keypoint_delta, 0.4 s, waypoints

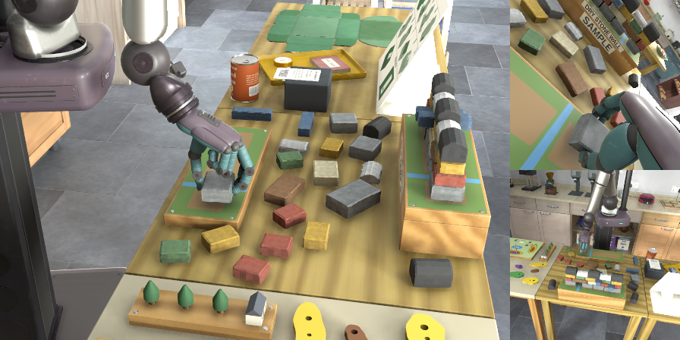R -58 569 953, -2 99 -13, 99 0 -11, 44, tips 15 16 124, 24 75 125, 7 75 125, -10 43 56, -22 42 51. Base. Camera 627, 0 49 87, 100 0 0

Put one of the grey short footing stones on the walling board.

R482502508513501502482501499t503532492i499484497m499485495r500500500l501499501
